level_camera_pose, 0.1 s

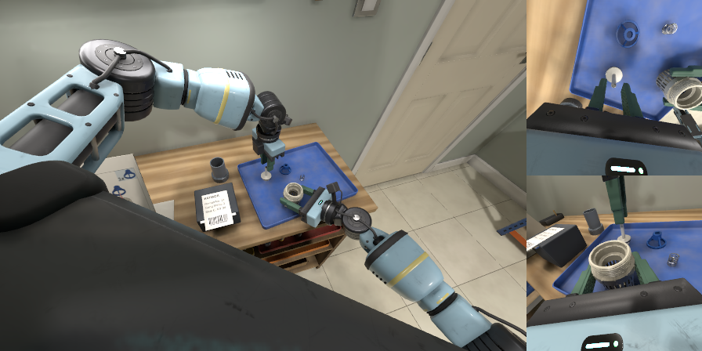R 86 537 351, -76 25 61, 63 0 78, 60. L 13 503 449, -1 100 0, 54 1 -84, 27. Base. Head 23 52. Camera 585, 0 78 62, 100 0 0
R522634338424525561563500578060 L503626362499600500554501416027 B500500500 E500500

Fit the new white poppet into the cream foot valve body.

R522634338424525561563500578050 L503630362
